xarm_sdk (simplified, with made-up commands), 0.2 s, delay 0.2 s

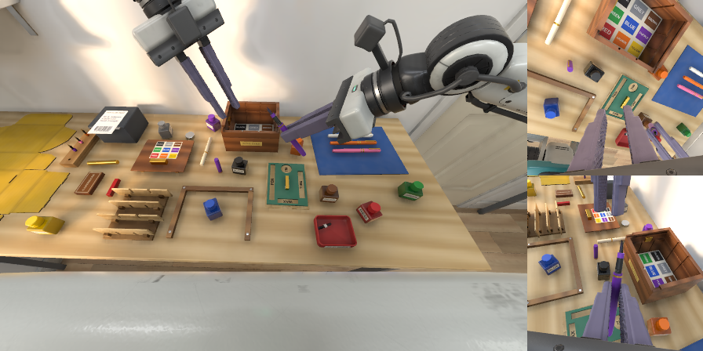R 441 -58 182, 30 64 -71, 90 -43 0, 12. L 472 78 225, -11 -38 -92, 60 -76 25, 26. Base. Head 0 56. Camera 141 0 454, 56 0 -83, 0 -100 0
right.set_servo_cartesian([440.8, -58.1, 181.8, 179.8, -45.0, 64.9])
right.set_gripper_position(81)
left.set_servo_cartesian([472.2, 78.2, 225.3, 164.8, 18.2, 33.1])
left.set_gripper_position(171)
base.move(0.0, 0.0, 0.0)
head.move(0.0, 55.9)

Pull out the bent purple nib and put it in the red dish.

right.set_servo_cartesian([440.9, -58.1, 181.8, 179.9, -45.0, 64.9])
right.set_gripper_position(1)
left.set_servo_cartesian([472.9, 13.8, 247.1, 143.4, 27.9, 7.8])
head.move(-0.1, 55.9)
